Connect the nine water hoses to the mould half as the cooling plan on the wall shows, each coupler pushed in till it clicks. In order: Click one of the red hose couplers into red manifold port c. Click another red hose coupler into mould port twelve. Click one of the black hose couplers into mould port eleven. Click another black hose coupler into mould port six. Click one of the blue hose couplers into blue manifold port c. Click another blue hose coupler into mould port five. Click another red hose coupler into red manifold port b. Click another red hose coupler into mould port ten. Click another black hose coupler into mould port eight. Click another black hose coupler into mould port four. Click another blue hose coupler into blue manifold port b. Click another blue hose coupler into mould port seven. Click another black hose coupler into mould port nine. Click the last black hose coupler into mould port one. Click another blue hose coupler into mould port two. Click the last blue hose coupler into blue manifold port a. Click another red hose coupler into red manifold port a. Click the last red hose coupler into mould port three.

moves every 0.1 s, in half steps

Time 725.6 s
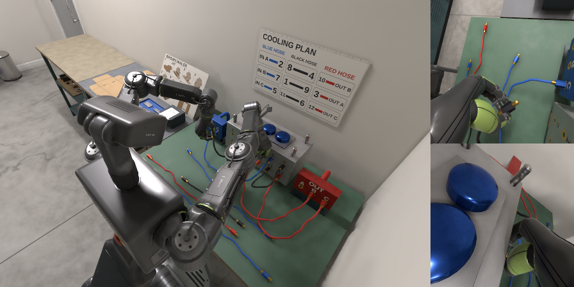C544 R555693442489599509561514422009t512536624i524560626m506560626r490543556l478542551e524638384 L500680457554584507584446504009t515467624i523441625m505445625r490457556l478458551e424618465

R511496509e442524529
R510494508e429528531
Re454516518
Rm500484492 Le501506502
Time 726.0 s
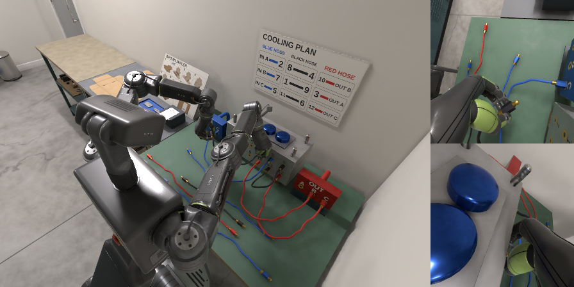C544 R555693442489599509560514421009t512537624i524561626m505561626r490543556l478542551e513643389 L500679457554584507584446504009t515467624i523441625m505445625r490457556l478458551e424618465

R510498508e543480485
R506498501e593464459
R501496494505496497500
R500496493505494497500
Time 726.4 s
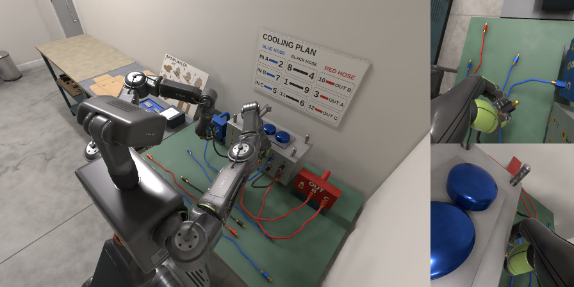C544 R555693442490599510562514423009t513536624i524561626m506561625r490543556l478542551e526638383 L500680458554584507584446505009t515467624i523441625m505445625r490457556l478458551e424619465

R498496494
hold
hold
hold
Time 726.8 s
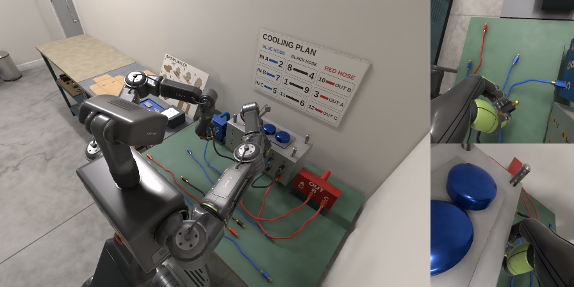C544 R555693441491599511563514423009t514536624i524561626m506561625r490543556l478542551e530636380 L500680458554584507584446504009t515467624i523441625m505445625r490457556l478458551e424619465

hold
Rt504525489i497485494m499487494l500499501
Rt503511495i498494497m500495497r500498503l501498503
Rt502494499i500505499m500505499r500499505l501498506
Rt501488501i500508500m500509500r500498506l501498507
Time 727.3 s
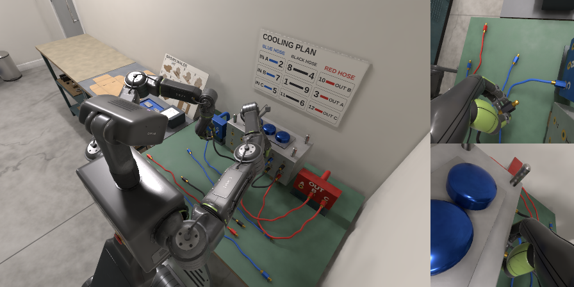C544 R555693441491599511563514424014t515534623i524563625m506563625r490541560l479540555e530636380 L500680458554584507584446504009t515467624i523441625m505445625r490457556l478458551e424619465

Rt501487501i500509500m500509500
Rt500491501i500506500r500500502
Rt500497500i500502500m500501500r500500502l500500502
Ri500499500r500500502
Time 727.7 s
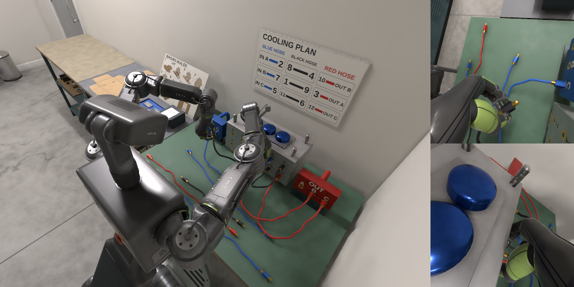C544 R555693441491599511563514424031t515523624i524570626m506570625r490541564l479539559e530636380 L500680458554584507584446505009t515467624i523441625m505445625r490457556l478458551e424619465

R496490491502500499500t500501500i500499500r500500502
R491478487503500498500r500500502
R485462479503500498500
R478452469504502495500
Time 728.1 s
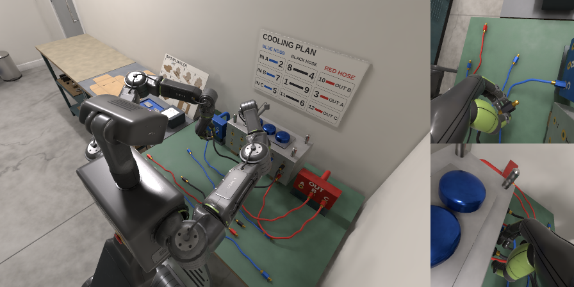C544 R553687439493599513563514424030t515524624i524569625m506569625r490541566l478539560e534632377 L500680458554584507584446505009t515467624i523441625m505445625r490457556l478458551e424619465

R470446457504502495500e531444464
R460448443504502495500e530428452
R452452431503504498500e525424448 L504496495500506500500
R450458425502504499500e518430449 L511496488501518502500
